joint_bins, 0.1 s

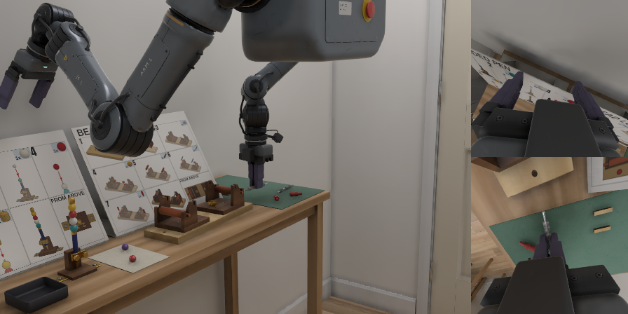R joints 74 54 -118 101 -51 -17 48, 380 -318 48, 1 0 -100, 100 -8 1, 9. L joints 29 13 -11 104 6 -104 16, 614 291 344, 48 21 -85, 26 -96 -8, 94. Torso joints 625. Base. Camera -584 1007 464, 61 -77 -20, -79 -61 -2

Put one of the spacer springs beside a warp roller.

128 127 133 131 122 126 148 1 128 128 128 128 128 128 128 255 128 128 128 128
